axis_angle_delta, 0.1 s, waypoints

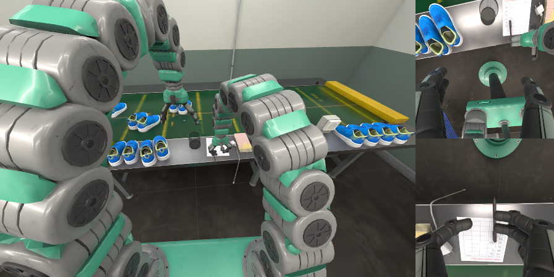R 580 -100 842, -1 -1 -100, -9 100 0, 32, tips 0 -28 129, 12 21 131, -12 21 131. L 525 93 1137, 0 0 -100, -17 -99 0, 126, tips 0 75 145, 12 -74 147, -12 -74 147. Camera 32 -4 1496, 72 -3 -69, -5 -100 0

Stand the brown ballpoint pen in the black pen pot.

right position: -0.1 1.8 -1.6; rotation: 0.09 -0.18 -0.98 3.8; gripper: 2.7; thumb: 0.0 0.4 0.0; index: 0.0 -0.1 0.0; middle: 0.0 -0.1 0.0
left position: 0.0 0.0 0.0; rotation: -0.86 0.51 0.01 0.1
